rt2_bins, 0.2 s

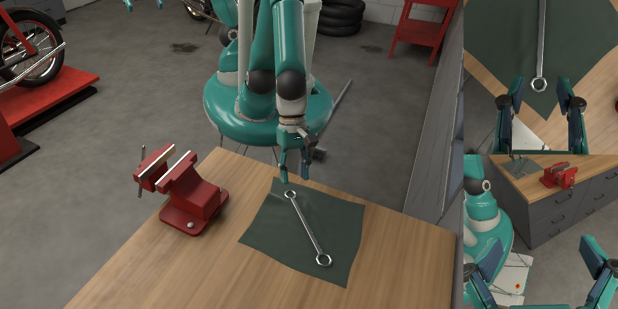R 391 -114 319, -15 88 -44, 98 20 7, 96. L 106 594 87, 1 37 -93, 100 -1 1, 44. Camera 420 1154 698, -19 -73 -65, -96 26 -1

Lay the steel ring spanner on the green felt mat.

0 128 128 128 128 128 128 0 128 117 155 128 128 128 139
